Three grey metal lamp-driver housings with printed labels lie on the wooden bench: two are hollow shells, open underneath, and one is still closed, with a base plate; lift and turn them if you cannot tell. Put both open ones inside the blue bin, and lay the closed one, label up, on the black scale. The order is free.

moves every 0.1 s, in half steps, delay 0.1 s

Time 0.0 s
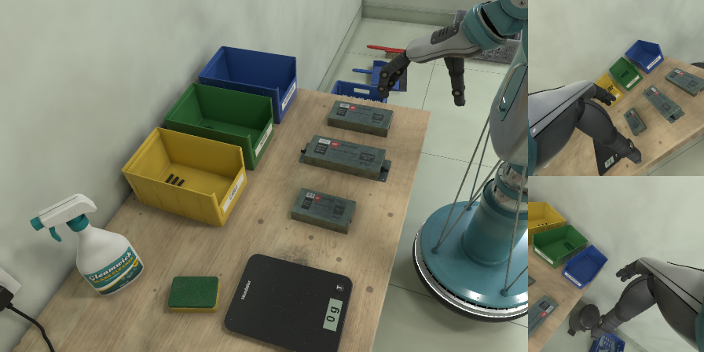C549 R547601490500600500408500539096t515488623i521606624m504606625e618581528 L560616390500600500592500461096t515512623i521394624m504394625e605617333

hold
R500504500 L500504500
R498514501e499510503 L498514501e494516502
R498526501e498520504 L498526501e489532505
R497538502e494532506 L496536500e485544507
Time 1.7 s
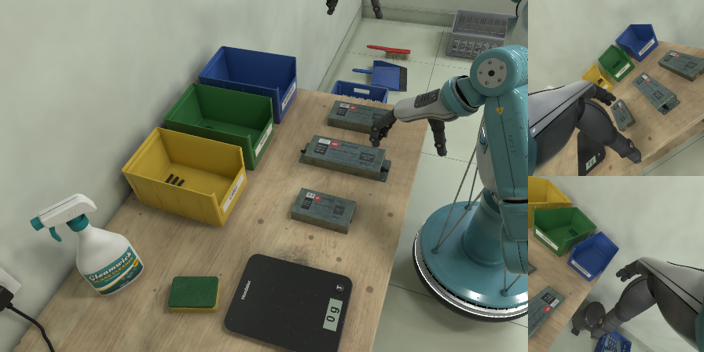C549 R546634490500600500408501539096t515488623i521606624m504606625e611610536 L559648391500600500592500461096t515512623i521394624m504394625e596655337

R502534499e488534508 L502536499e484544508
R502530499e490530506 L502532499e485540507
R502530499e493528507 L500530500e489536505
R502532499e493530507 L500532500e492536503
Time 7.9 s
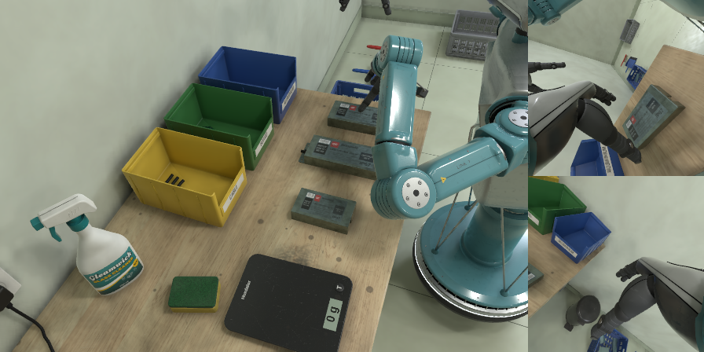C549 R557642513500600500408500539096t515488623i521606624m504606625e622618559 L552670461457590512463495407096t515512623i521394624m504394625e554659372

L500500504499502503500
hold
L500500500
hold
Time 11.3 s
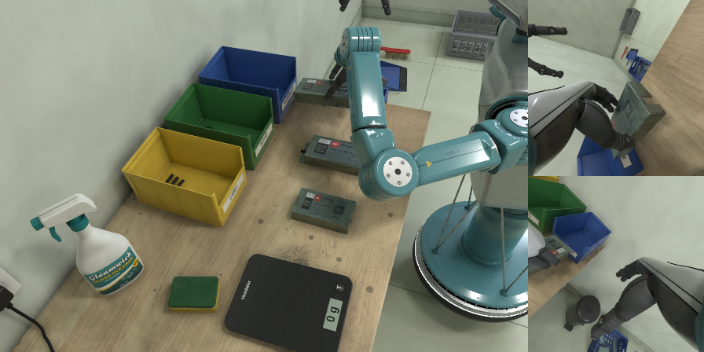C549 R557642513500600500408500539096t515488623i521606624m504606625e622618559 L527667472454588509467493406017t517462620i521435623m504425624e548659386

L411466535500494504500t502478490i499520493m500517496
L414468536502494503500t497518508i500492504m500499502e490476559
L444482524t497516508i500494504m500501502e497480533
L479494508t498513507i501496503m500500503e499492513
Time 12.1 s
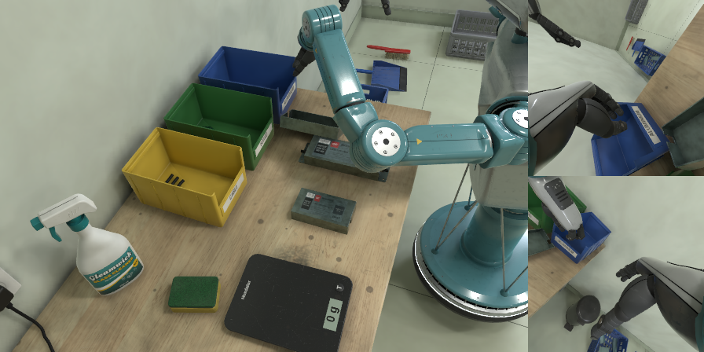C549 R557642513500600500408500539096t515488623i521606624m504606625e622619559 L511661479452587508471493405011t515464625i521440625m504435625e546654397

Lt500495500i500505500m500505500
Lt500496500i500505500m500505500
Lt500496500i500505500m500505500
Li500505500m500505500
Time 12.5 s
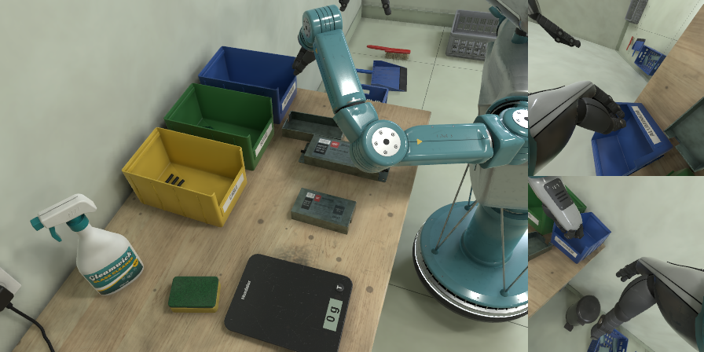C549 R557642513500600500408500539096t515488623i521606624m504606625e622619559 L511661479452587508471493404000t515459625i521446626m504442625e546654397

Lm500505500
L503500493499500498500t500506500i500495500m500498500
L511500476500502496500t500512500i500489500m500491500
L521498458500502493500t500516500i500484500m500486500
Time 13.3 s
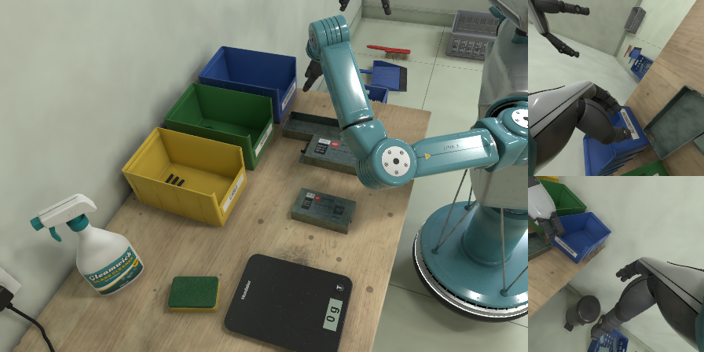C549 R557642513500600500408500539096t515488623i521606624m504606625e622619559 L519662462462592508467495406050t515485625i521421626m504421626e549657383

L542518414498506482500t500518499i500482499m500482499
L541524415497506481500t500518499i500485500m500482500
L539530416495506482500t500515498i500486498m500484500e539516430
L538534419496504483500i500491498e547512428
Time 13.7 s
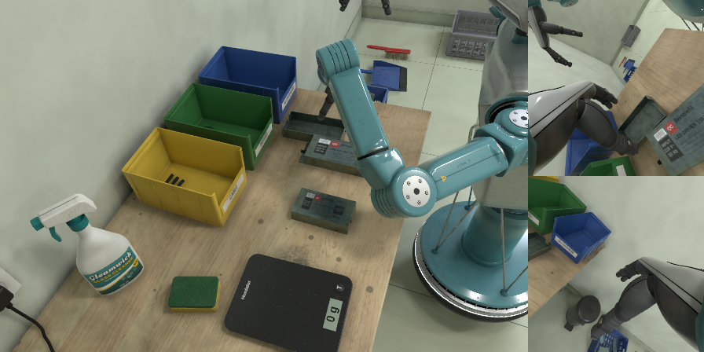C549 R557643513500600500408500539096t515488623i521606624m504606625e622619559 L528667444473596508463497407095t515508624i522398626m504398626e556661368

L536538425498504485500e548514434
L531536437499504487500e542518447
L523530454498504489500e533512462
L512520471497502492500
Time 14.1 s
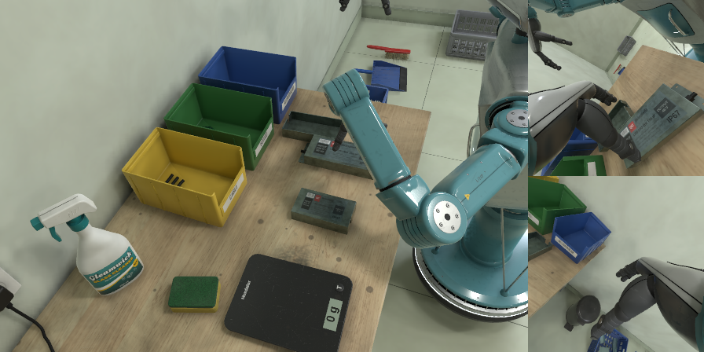C549 R557643513500600500408500539096t515488623i521606624m504606625e622619559 L535674430482598508460500408096t515512623i521398625m504394626e565664356

L506508487
hold
hold
L500500500
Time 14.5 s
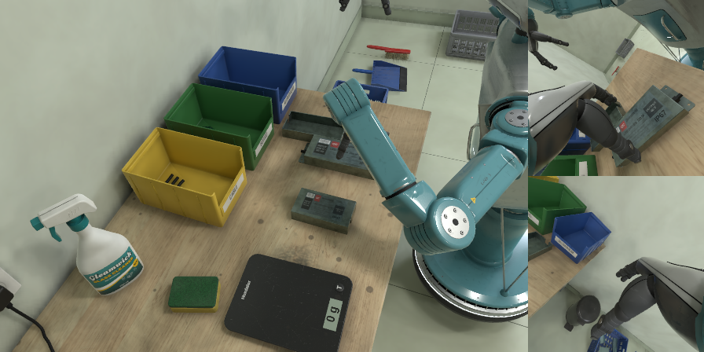C549 R557642513500600500408500539096t515488623i521606624m504606625e622619559 L536676428484598507460500408096t515512623i521398625m504394626e566664355

hold
hold
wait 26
L500522500t500492501i500501500m500503500
L500546500t500491501i500503500m500505500
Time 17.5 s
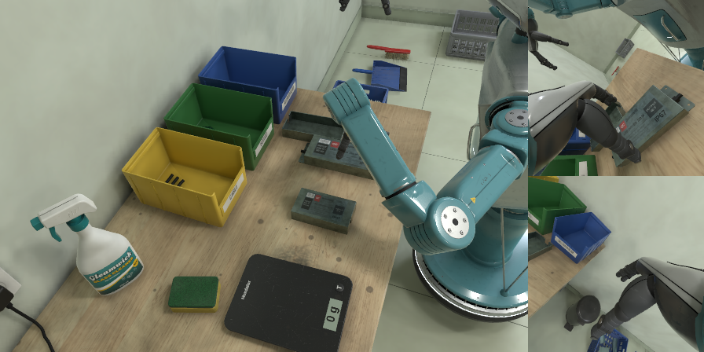C549 R557642513500600500408500539096t515488623i521606624m504606625e622618559 L536677428484598507460500408096t515510623i521399626m504394625e567664355

L500562500t500492501i500502500
L498564501t500494500i500498499m500504500
L500552500t500495500i500496498m500504500
L500536500t500495500i500496498m500505500
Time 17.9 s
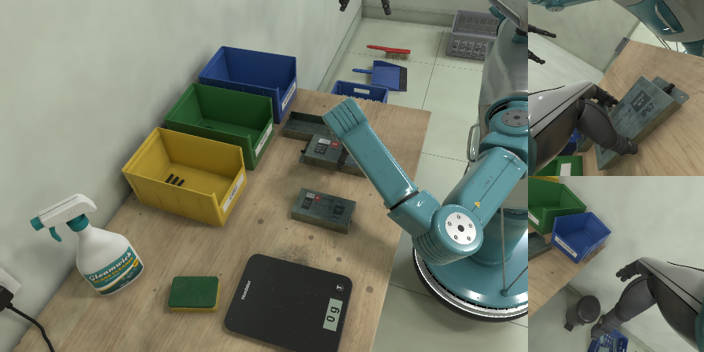C549 R557642513500600500408500539096t515488623i521606624m504606625e622619559 L536690429484598507460500408083t515500624i521404627m504400625e570667352

L500520500t500499500i500492498m500505500
Lm500505500
Lm500505500
Lm500505500
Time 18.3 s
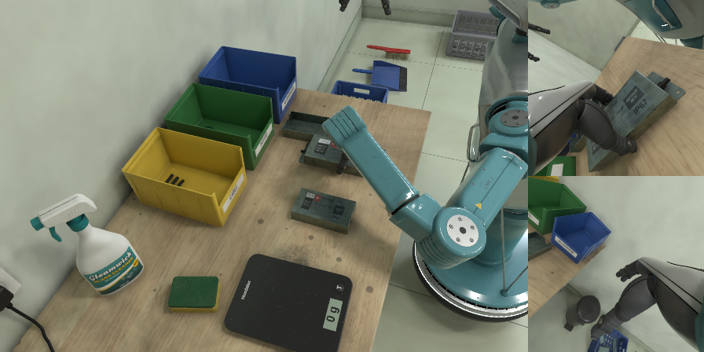C549 R557642513500600500408500539096t515488623i521606624m504606625e622619559 L536692429484598507460500408083t515500624i521397625m504406625e571667351

Lm500505500
Lm500505500
Lt500492501i500503501m500502500
Lt501475499i500514503m500507499
Lt502459495i499525504m500512498
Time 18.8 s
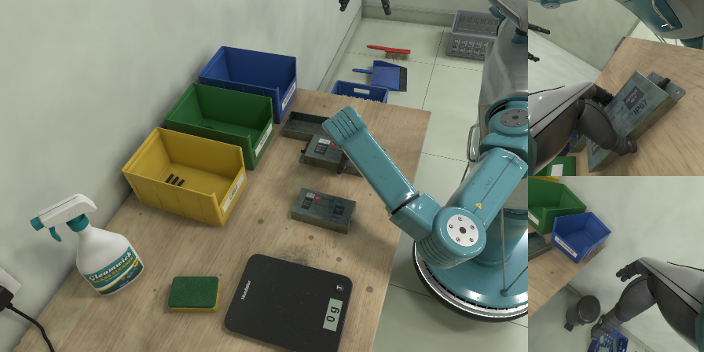C549 R557642513500600500408500539096t515488623i521606624m504606625e622618559 L536692429484598507460500408080t515499624i521398626m504409626e571667351

Lt503456493i499526503m500516498
Lt503456491i499523501m500519497
hold
Lt503455491
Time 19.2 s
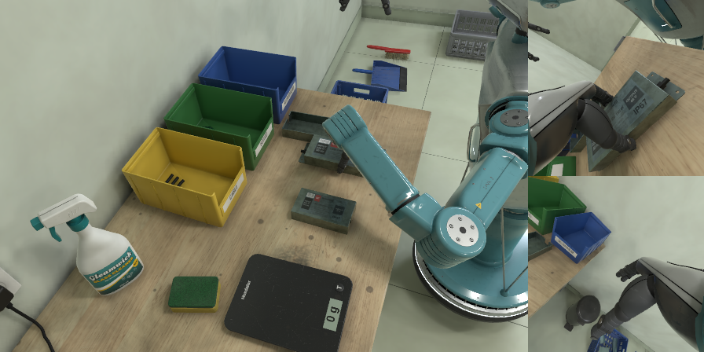C549 R557642513500600500408500539096t515488623i521606624m504606625e622618559 L536692429484598506460499408073t515496625i520407628m504410625e571667351

L500496500i500518501
L499476498
L498450494
L492422479
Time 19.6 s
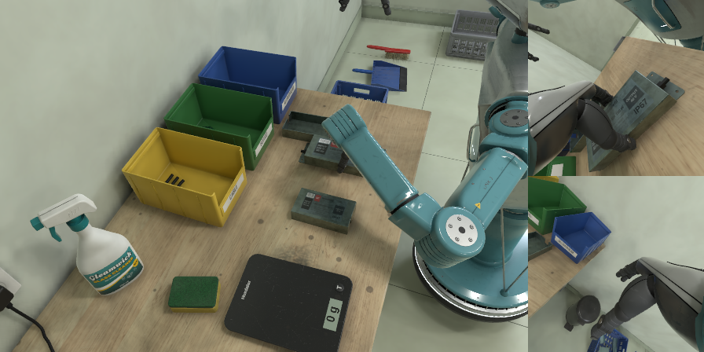C549 R557643513500600500408500539096t515488623i521606624m504606625e622619559 L536690428484599506460500408072t516496625i520408627m504410625e570667352

L484412463500498500500
L481426455500486500500
L480454453500470500500
L477474446500462500500
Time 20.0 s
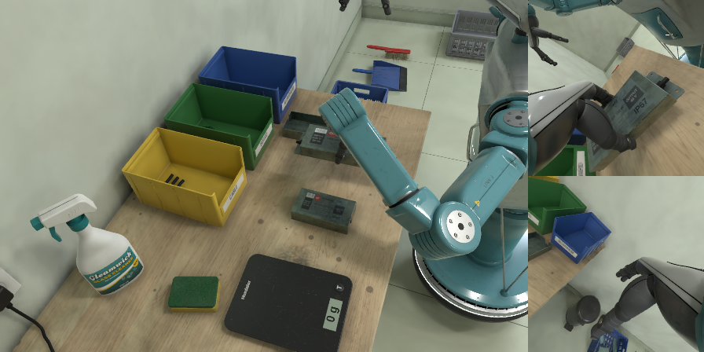C549 R557642513500600500408500539096t515488623i521606624m504606625e622618559 L532675421484599506467500406072t516496625i521408627m504410625e570664352

L472482437500460500500
L466488427500462500500
L464490421498462501500t501455491
L465492418498460501500
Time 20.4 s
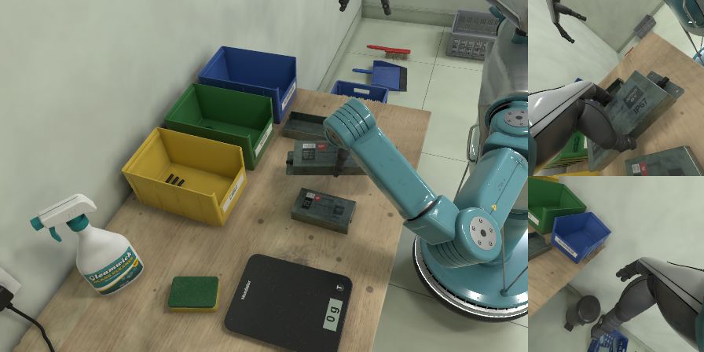C549 R557642513500600500408500539096t515488623i521606624m504606625e622618559 L526672406483599501495500400072t516496625i521408627m504410625e578662346

L466492420500460500500
L464492421500460500500
L465494423498460501500
L463494419498462501500
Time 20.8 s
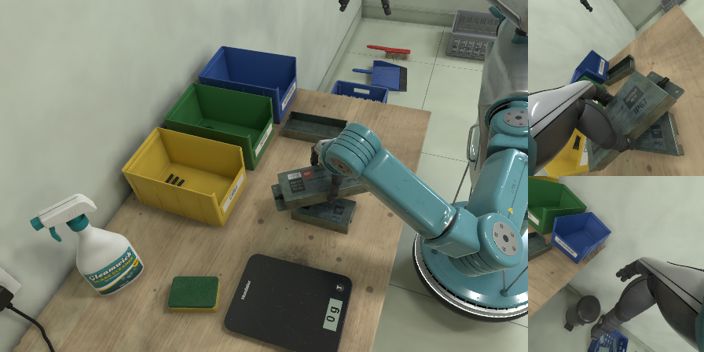C549 R557642513500600500408500539096t515488623i521606624m504606625e622618559 L518672389484599496524500403072t516496625i521408627m504410625e583661343

L463494415499462503500
L463494415499462503500
L463496415498460501500
L462496418500460500500
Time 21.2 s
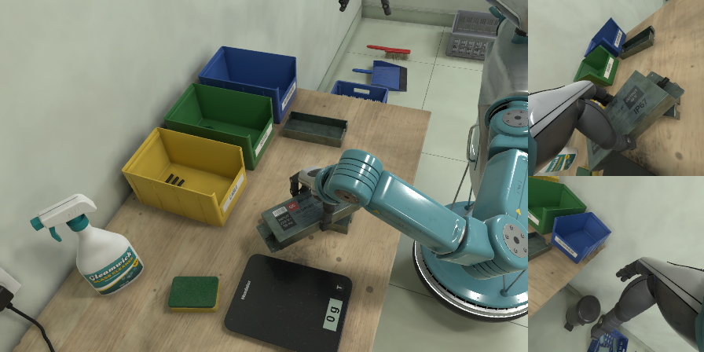C549 R557642513500600500408500539096t515488623i521606624m504606625e622618559 L509671370485599492551500414072t516496625i521408627m504410625e585661342

L463498419500460500500
L466498427498462501500
L467500433498462501500t500455491m501518498
L467506433498464501500
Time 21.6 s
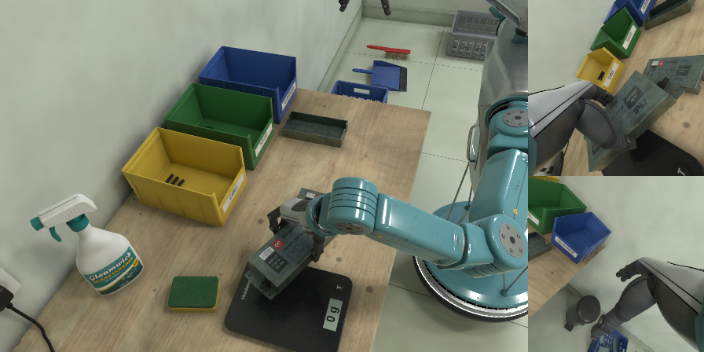C549 R557642513500600500408500539096t515488623i521606624m504606625e622618559 L502672353489599488574500432072t515496625i521408627m504410625e582661343

L468512430498468501500
L474514443498474501500
L483512461498482501500
L492506484
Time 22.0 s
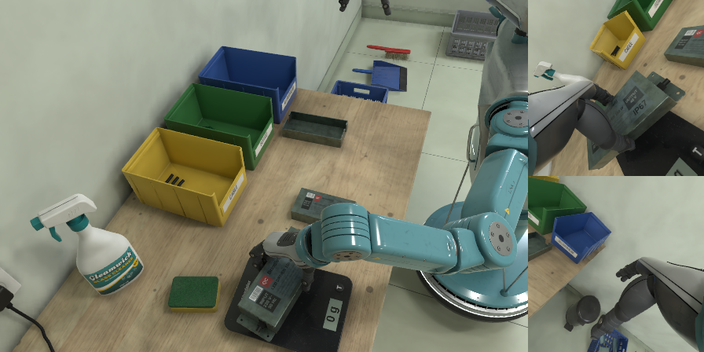C549 R557642513500600500408500539096t515488623i521606624m504606625e622618559 L496676339492599486587500450072t513496624i521408627m505409626e579662345

L498498497498498501500
hold
Lt504456491i500518501
L501494502498500501500
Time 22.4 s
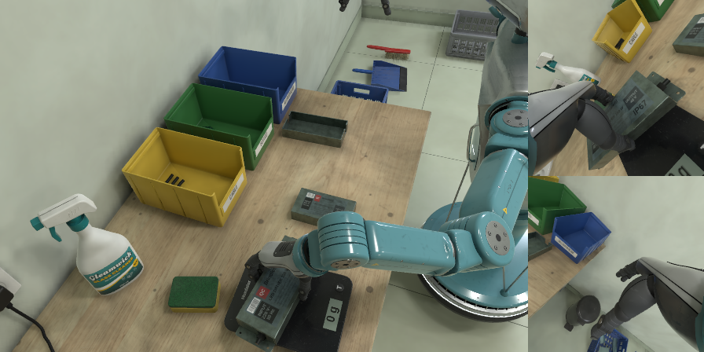C549 R557642513500600500408500539096t515488623i521606624m504606625e622618559 L495677338492599485588500452072t513496624i521408627m505409626e579662345

hold
hold
L504514502
L506534501
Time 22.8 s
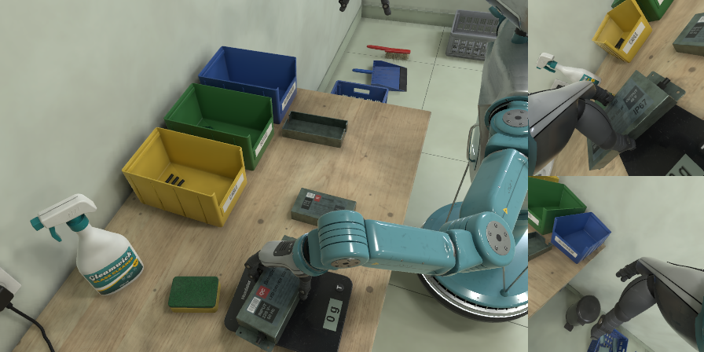C549 R557642513500600500408500539096t515488623i521606624m504606625e622618559 L495677338492599485588500452072t515496624i522408627m505409626e580662344

L504538500
L502530499499500503500
L503524501
L504520500
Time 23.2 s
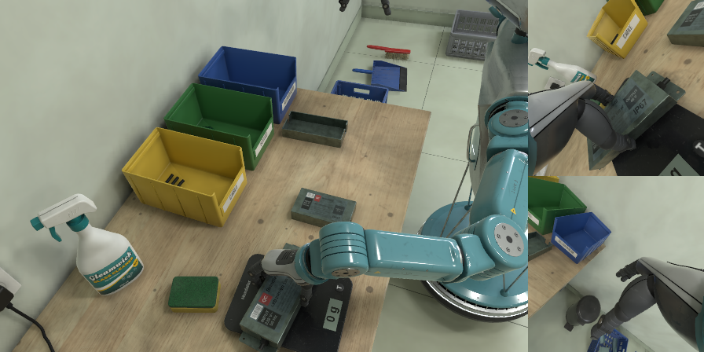C549 R557643513500600500408500539096t515488623i521606624m504606625e622619559 L495686338491598484588500452072t515496625i522408627m505409626e585662341

L503508501
hold
hold
L500500500
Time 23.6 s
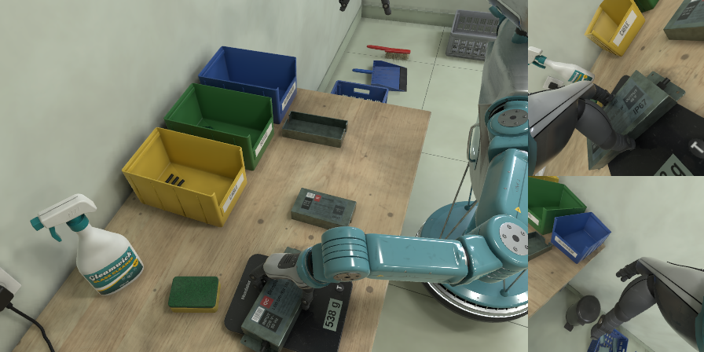C549 R557642513500600500408500539096t515488623i521606624m504606625e622618559 L495688338491598484588500452072t514496624i522408627m505409626e586662341

L500504500t503466496i499513502m499515499
Lt501488500i500504501m500505500
L500502500t500501500i500501500m500499500
Lt500501500i500502500
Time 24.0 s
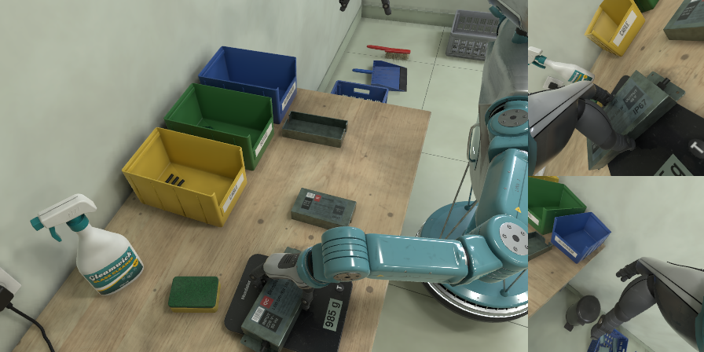C549 R557642513500600500408500539096t515488623i521606624m504606625e622619559 L495688338491598484588500452075t514497624i522405627m505408626e586662341

L499500498t500501500i500500501m500498500
L502498499t500501500i500498500m500498500
L500494500t500505500i500497500m500494500
L502478499t501513499i500495499m500489500
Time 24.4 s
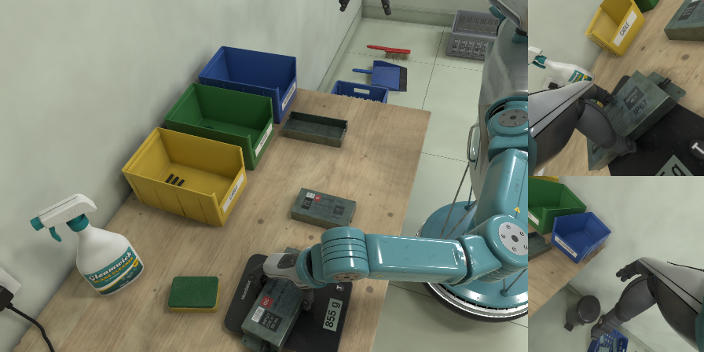C549 R557643513500600500408500539096t515488623i521606624m504606625e622619559 L495687338491598484588500452081t514500624i522402627m505406626e586662341

L502456499t501514498i499492498m499489500
L502432503t501508498
L504416510
L513408520
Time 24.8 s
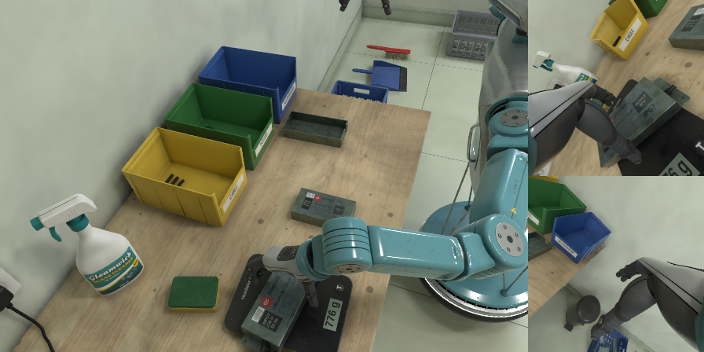C549 R557642513500600500408500539096t515488623i521606624m504606625e622618559 L496676338491598485588501452096t515513623i521396625m504394626e580662345

L521408529
L529416538
L532430543t500499501
L526450538
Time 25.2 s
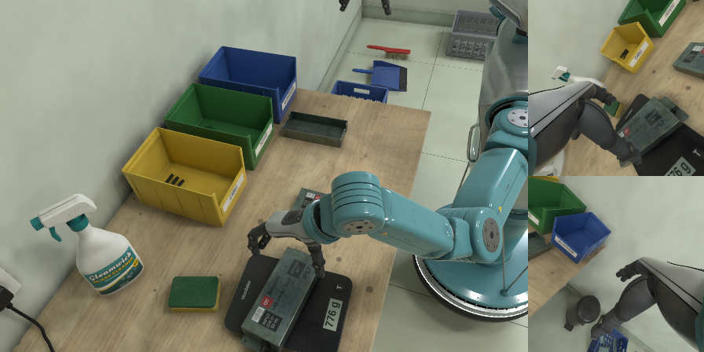C549 R557642513500600500408500539096t515488623i521606624m504606625e622618559 L501658345491598485588501452096t515513622i521396625m504394626e574659349

L520466528
L510482515
hold
hold
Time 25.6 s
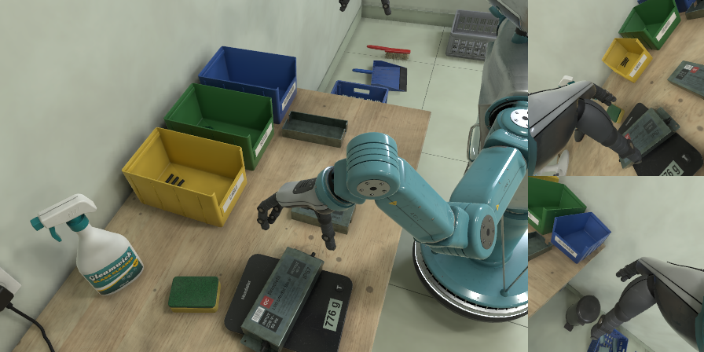C549 R557642513500600500408500539096t515488623i521606624m504606625e622618559 L504652350491598484588501452096t515512623i521396625m504394626e573658350

hold
L504502507500508500500
L511504517500516500500
L513508525499524503500
